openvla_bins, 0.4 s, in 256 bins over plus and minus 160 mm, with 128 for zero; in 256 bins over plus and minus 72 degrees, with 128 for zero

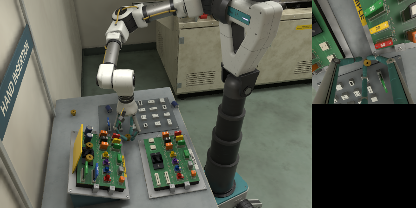R -113 142 1237, 1 79 61, -76 -39 52, 21, tips 0 -13 199, 15 8 201, -16 13 201. Base. Camera 892, -1 -79 -61

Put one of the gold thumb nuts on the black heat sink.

128 120 121 128 128 128 8 128 128 128 128 128 128 128 128 128 128 128 128
